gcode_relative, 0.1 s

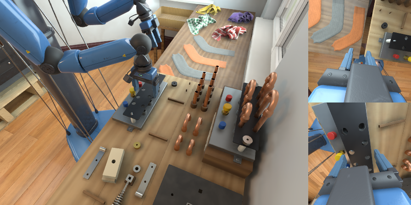R 459 1 82, 1 0 -100, 100 -4 1, 86. L 387 280 149, 37 0 -93, 0 -100 0, 40. Base. Camera 736 -473 628, -30 59 -75, 91 42 -3

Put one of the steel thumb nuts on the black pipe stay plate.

T1 G91 G1 X3.6 Y-7.9 Z13.7 A-0.1 B-0.3 C-3.5 S48.6
